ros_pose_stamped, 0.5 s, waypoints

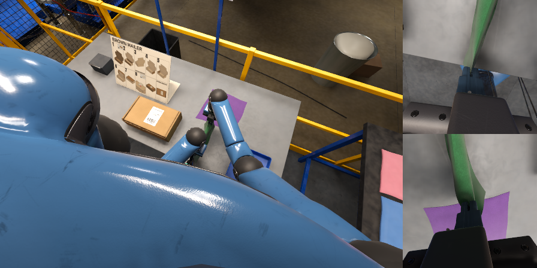R 480 147 125, 0 8 -100, 1 100 8, 2. L 278 152 126, 0 8 -100, -1 -100 -8, 2. Base. Camera 84 25 896, 36 17 -92, 42 -91 0
right_pose: {position: {x: 0.4795, y: 0.1471, z: 0.1249}, orientation: {x: -0.005, y: -0.999, z: -0.040, w: 0.002}}
right_gripper: {position: 0.0018}
left_pose: {position: {x: 0.2781, y: 0.1521, z: 0.1264}, orientation: {x: -0.999, y: 0.005, z: 0.002, w: 0.038}}
left_gripper: {position: 0.0024}
base: {forward: 0.0000, left: 0.0000, turn_left: 0.000}

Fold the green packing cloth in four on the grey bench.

right_pose: {position: {x: 0.4793, y: 0.1503, z: 0.1316}, orientation: {x: -0.003, y: -0.999, z: -0.041, w: 0.003}}
right_gripper: {position: 0.0001}
left_pose: {position: {x: 0.2789, y: 0.1547, z: 0.1329}, orientation: {x: -0.999, y: 0.005, z: 0.001, w: 0.045}}
left_gripper: {position: 0.0000}
base: {forward: 0.0000, left: -0.0001, turn_left: 0.000}
